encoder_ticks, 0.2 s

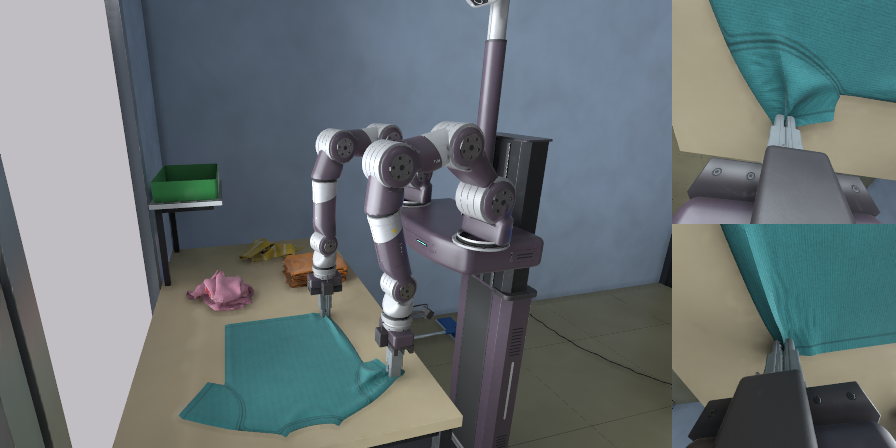R joints -17 52 28 99 1 1 -73, 373 -91 15, 0 0 -100, 100 -1 0, 5. L joints 8 39 49 106 -1 -15 -8, 284 220 15, 0 0 -100, -1 -100 0, 3. Torso joints 793. Base. Camera 644 975 639, -26 -92 -30, -96 28 0
1850,2636,2369,3172,2058,2064,1221,5,2139,2491,2610,3259,2041,1877,1958,3,793,0,0,2048

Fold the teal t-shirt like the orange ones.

1852,2626,2366,3177,2051,2071,1226,7,2137,2466,2604,3278,2045,1888,1956,0,793,0,0,2048
